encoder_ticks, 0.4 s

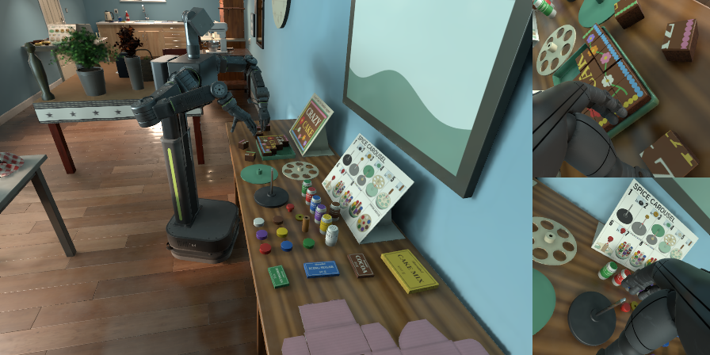R joints 126 104 -114 134 -108 72 -148, 392 -379 289, 0 0 -100, 100 0 0, 81, tips 13 -10 103, 18 89 104, 3 90 105, -11 90 102, -24 88 86. L joints 80 61 -110 124 69 -46 1, 378 173 89, -9 21 -97, -39 89 23, 59, tips 12 -3 104, 20 -75 106, 6 -75 105, -8 -33 55, -18 -33 50. Torso joints 774. Base. Camera 671 -1563 806, -12 84 -53, 99 16 2
3486,3235,746,3569,822,2866,365,81,13,-10,103,18,89,104,3,90,105,-11,90,102,-24,88,86,2962,2741,796,3457,2829,1524,2063,59,12,-3,104,20,-75,106,6,-75,105,-8,-33,55,-18,-33,50,774,0,0,2048

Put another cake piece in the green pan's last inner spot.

3486,3233,745,3568,821,2865,366,81,13,-10,103,18,89,104,3,90,105,-11,90,102,-24,88,86,2934,2794,770,3476,2794,1553,2044,59,12,-3,104,20,-75,106,6,-75,105,-8,-33,55,-18,-33,50,774,0,0,2048
